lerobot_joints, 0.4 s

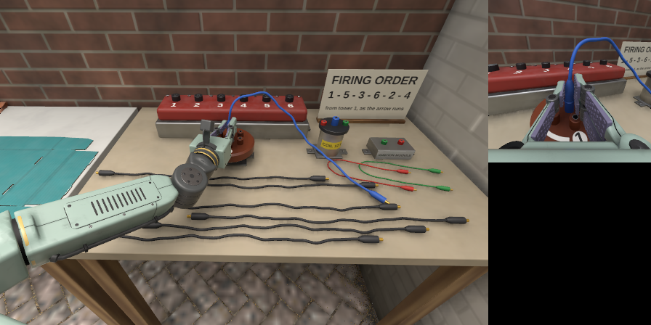R joints -86 103 99 131 18 -33 63, 801 82 961, 97 -23 -3, -23 -97 1, 14. Torso joints 569. Base. Camera 241 5 1308, 76 4 -65, 6 -100 0
{"j1.pos": -86.1, "j2.pos": 103.4, "j3.pos": 99.4, "j4.pos": 130.9, "j5.pos": 18.1, "j6.pos": -32.7, "j7.pos": 62.5, "grip.pos": 12, "t1.pos": 569.0, "forward.pos": 0.0, "left.pos": 0.0, "turn_left.pos": 0.0}

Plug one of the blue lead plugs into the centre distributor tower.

{"j1.pos": -86.3, "j2.pos": 103.5, "j3.pos": 99.3, "j4.pos": 130.8, "j5.pos": 18.0, "j6.pos": -32.5, "j7.pos": 62.5, "grip.pos": 24, "t1.pos": 569.2, "forward.pos": 0.0, "left.pos": -0.1, "turn_left.pos": 0.0}
